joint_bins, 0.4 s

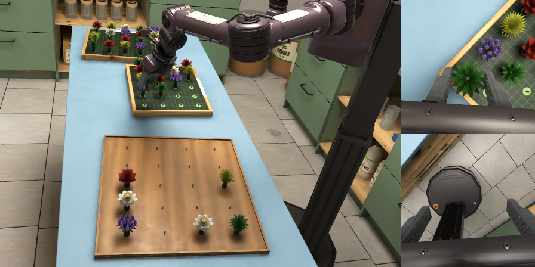R joints 148 26 -146 143 -39 16 -172, 307 -155 205, 0 0 -100, 0 -100 0, 110. L joints 75 63 -87 95 -55 -14 102, 575 308 119, 41 -10 -91, -24 -97 0, 45. Torso joints 850. Base. Camera -7 1368 780, 27 -77 -57, -90 -42 14

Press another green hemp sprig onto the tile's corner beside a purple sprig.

128 128 128 128 128 128 128 255 114 119 124 113 147 126 118 82 128 128 128 128
